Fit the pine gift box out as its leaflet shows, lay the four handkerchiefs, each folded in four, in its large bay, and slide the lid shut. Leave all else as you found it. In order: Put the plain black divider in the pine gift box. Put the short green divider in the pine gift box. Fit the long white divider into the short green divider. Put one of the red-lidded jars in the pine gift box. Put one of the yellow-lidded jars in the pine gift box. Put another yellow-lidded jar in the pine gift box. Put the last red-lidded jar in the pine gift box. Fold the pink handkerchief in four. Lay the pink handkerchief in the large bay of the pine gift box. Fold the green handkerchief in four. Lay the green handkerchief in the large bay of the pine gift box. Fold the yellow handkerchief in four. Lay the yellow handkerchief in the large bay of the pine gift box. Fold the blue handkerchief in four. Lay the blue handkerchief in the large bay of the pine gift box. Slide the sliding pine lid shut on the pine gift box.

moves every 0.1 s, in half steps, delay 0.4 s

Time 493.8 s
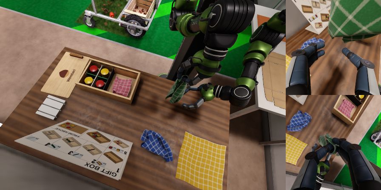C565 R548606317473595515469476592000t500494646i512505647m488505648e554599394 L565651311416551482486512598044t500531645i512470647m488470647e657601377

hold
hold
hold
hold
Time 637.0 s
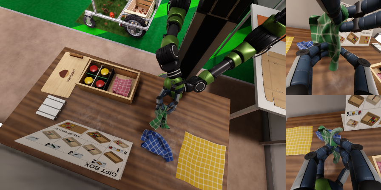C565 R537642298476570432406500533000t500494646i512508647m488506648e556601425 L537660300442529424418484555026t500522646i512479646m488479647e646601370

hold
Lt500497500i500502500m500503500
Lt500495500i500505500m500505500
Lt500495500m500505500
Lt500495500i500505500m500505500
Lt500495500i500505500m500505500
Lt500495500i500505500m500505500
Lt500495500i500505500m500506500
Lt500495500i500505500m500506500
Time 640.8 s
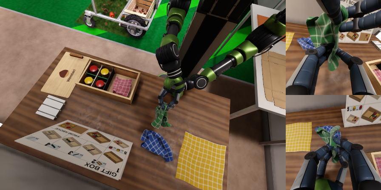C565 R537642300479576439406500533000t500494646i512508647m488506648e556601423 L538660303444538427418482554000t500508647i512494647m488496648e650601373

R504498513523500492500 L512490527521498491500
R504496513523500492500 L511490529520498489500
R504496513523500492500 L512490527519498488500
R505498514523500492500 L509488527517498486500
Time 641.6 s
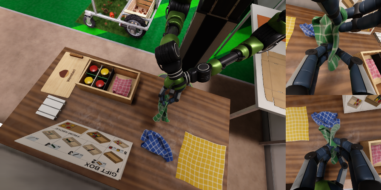C565 R539642304486591461406500534000t500494646i512508647m488506648e553601415 L542657313450559437415479548000t500508647i512494647m488496648e658601377

R507498513523500492500 L509488524519498485500
R507496513523500492500 L509488524519498485500
R505498514523500492500 L509486524519496485500
R504498513523500492500 L509484524517496486500
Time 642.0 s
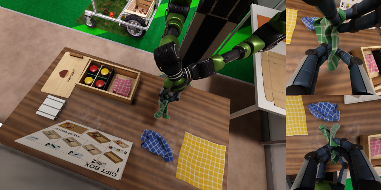C565 R539642307490596473406500534000t500494646i512508647m488506648e552601410 L543656317457570443412482544000t500508647i512494647m488496648e659601377

R505498514523500492500 L509484524516496485500
R505498514523500492500 L508486523517496483500
R507498513523500492500 L506486524517496483500
R507498513523500492500 L505486523516496482500
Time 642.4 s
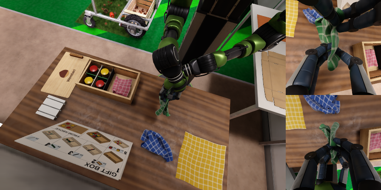C565 R540642309495599485406500534000t500494646i512508647m488506648e550601405 L545654321464579450410485542000t500508647i512494647m488496648e659601377

R505498511523500492500 L506484524516496482500
R505498514523500492500 L507484521515496483500
R504498513523500492500 L508484520515496483500
R504498513521500493500 L507484519513498485500
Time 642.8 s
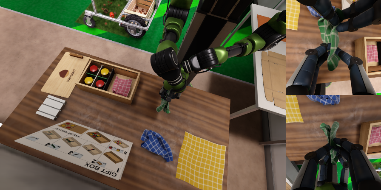C565 R541642311500600498406500534000t500494646i512508647m488506648e549600400 L546652325472586458408489538000t500508647i512494647m488496648e657601376

R504498510519500493500 L507486519512498486500
R505500509514500495500 L505490514510498490500
L504494510507498493500
R504498504504500499500
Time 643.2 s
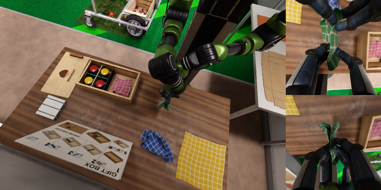C565 R542642314504599512406500534000t500494646i512508647m488506648e548599395 L547650328482592465407495535000t500508647i512494647m488496648e654601375

hold
hold
hold
hold
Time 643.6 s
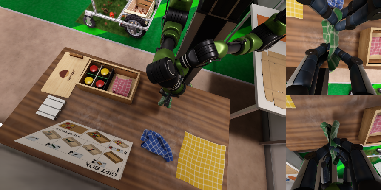C565 R542642315508598521406500534000t500494646i512508647m488506648e546598392 L548648331488595470406499534000t500508647i512494647m488496648e651601374

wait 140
B500498500
B500493500
L501498501 B500485500
R496500504 B500475500
B500466500
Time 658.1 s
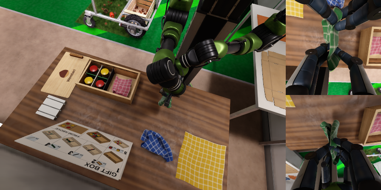C565 R543642315508597521406500534000t500494646i512508647m488506648e546598391 L548648331489595471406500534000t500508646i512494647m488496648e651601374

B501458500
B501452501
B500446501
B500442500
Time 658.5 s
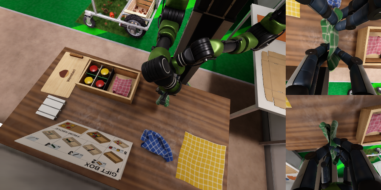C565 R536642317507597521406499534000t500494646i512508647m488506648e541598394 L542648333489595471406499534000t500508646i512494647m488496648e645601376

B501439500
B501437501
B500437501
B500438500
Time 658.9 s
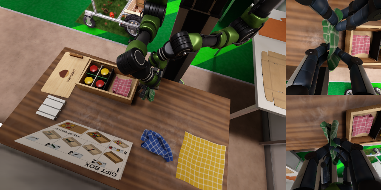C565 R515642325508597521406500534000t500494646i512508647m488506648e522598400 L521648340489595471406500534000t500508646i512494647m488496648e626601383

R501498501 B501440500
B501443501
B500448501
B500454500
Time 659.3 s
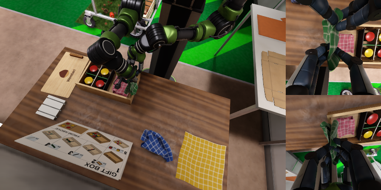C565 R490642334508597521406500534000t500494646i512508647m488506648e496598409 L496648349489595471406500534000t500508646i512494647m488496648e601601392

B500462500
B500470500
B500479500
B500488500
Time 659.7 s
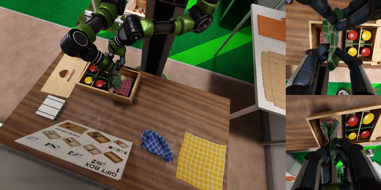C565 R467642342508597521406500534000t500494646i512508647m488506648e473598417 L473648357490595471406500534000t500508646i512494647m488496648e578601400

hold
hold
hold
hold
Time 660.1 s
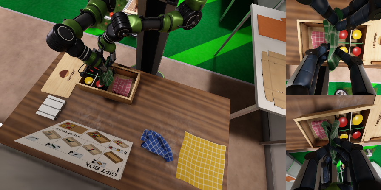C565 R456642346508597521406500534000t500494646i512508647m488506648e460598421 L462648361490595471406500534000t500508646i512494647m488496648e565601404

hold
hold
hold
hold
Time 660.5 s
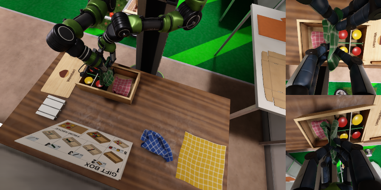C565 R457642345507597521406500534000t500494646i512508647m488506648e460598422 L462648361489595471406499534000t500508646i512494647m488496648e564601405

hold
hold
hold
hold
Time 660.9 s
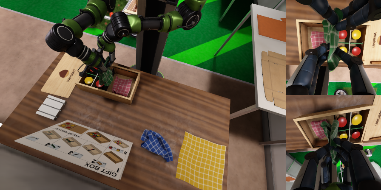C565 R456642346508597521406500534000t500494646i512508647m488506648e459598422 L462648361489595471406500534000t500508646i512494647m488496648e564601405

hold
hold
hold
hold
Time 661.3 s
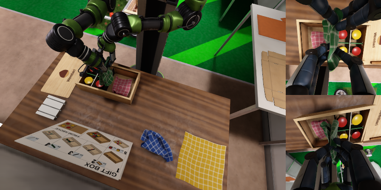C565 R456642345508597521406500534000t500494646i512508647m488506648e459598422 L462648361489595471406500534000t500508646i512494647m488496648e564601405

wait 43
R500502503 L500502503
R496504504 L496506504
R488512508500498500500 L488512508500498500500
R483518511500496500500 L480518511500496500500
R476528515500496500500 L471524516
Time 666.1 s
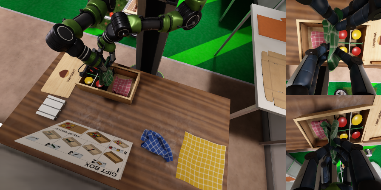C565 R456642346508597521406500534000t500494646i512508647m488506648e459598422 L462648361489595471406500534000t500508646i512494647m488496648e564601405

R471532516500494500500 L466530519500494500500
R468536516 L464534520500494500500
R468536516499494501500 L464536520500494500500
R470534515 L467534518
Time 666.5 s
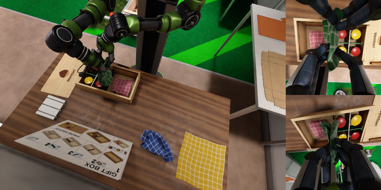C565 R454644347508597521405500532000t500494646i512508647m488506648e459598422 L460651362490595471405500532000t500508646i512494647m488496648e563601404

R473532515 L470530515
R476530512 L474528511
R479530509 L479528509
R489530505 L489528505
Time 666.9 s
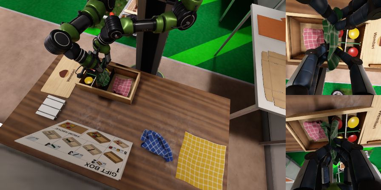C565 R448650349507597521404500530000t500494646i512508647m488506648e458599423 L453656365491595470404500529000t500508646i512494647m488496648e558601403

R500530503 L500528503
R514526498 L513524499
R527522494 L521520496
R534518492 L527516494
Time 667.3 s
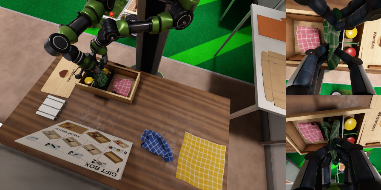C565 R444655351507598521404500529000t500494646i512508647m488506648e458599424 L449662367491595470404500529000t500508646i512494647m488496648e554600402

R538514491 L530512494
R538514491 L533510494
R537512490 L533510494
R536512491 L531510492
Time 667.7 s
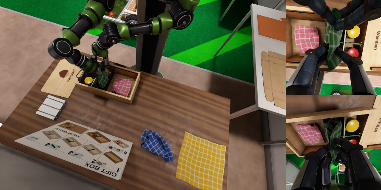C565 R446660350506598521404500529000t500494646i512508647m488506648e458599424 L450666366491595470404500529000t500508646i512494647m488496648e554600402

R536512491 L531510492
R537514492 L534510492
R538514491 L534510492
R538512491 L534510492
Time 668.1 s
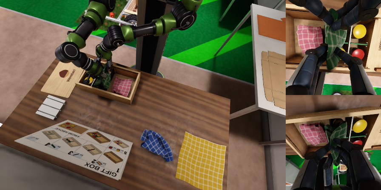C565 R452663348506597521404500529000t500494646i512508647m488506648e459599423 L455668365491595471404500529000t500508646i512494648m488496648e558600403

R537512490 L534510492
R536512491 L534510492
R536512491 L534510492
R533512491 L530510494
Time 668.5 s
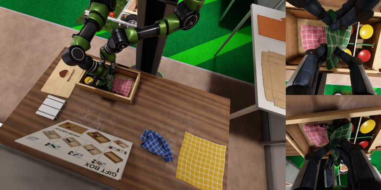C565 R458665347506597521404500529000t500494646i512508647m488506648e460599423 L461670363491595471404500529000t500508646i512494648m488496648e562601404

R530510494 L526508495
R523508495 L521506496
R517504498 L514502498
hold
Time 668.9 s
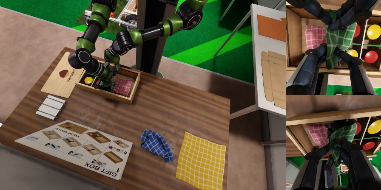C565 R464667345506598521404500529000t500494646i512508647m488506648e461598422 L466672362491595471404500529000t500508646i512494648m488496648e566601405

hold
R501500501
hold
hold
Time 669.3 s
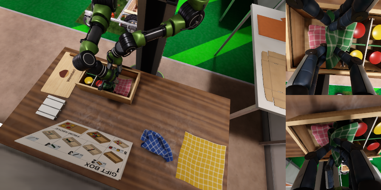C565 R467669344506598521404500529000t500494646i512508647m488506648e462598421 L469673361491595471404500529000t500508646i512494648m488496648e568601406

hold
hold
hold
hold
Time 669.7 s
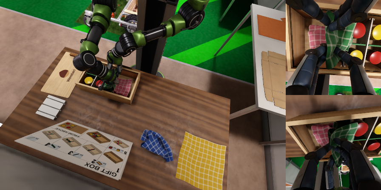C565 R467669344506598521404500529000t500494646i512508647m488506648e462598421 L469673361491595471404500529000t500508646i512494648m488496648e568601406

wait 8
L503500503
R504502499499500499500 L506502500499498499500
R507504499 L508502500
R510504499499500496500 L510504499
R513504499 L513504499497500497500
R513506499499500496500 L513506499499500496500
R514506498 L514506500499500496500
R514506498499500496500 L513506499499500496500
R514506498 L513504499
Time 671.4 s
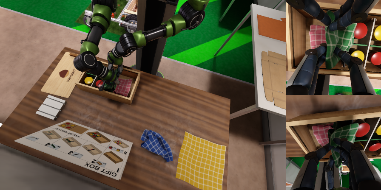C565 R468670344508598521404501529000t500494646i512508647m488506648e462598421 L470673360492595470404501528000t500508646i512494648m488496648e569601407

R514506498499500496500 L513504499499500496500
R513506496 L513506499
R511506497499500496500 L513506499499500496500
R511508497499500496500 L514506498
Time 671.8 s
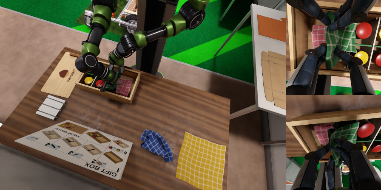C565 R471671343510597520404503529000t500494646i512508647m488506648e462598420 L472674360494595469404503528000t500508646i512494648m488496648e569601407

R513508499499500496500 L513506499499500496500
R514506498499500496500 L513506499
R514506498 L513506499499500496500
R511508497499500496500 L513506499
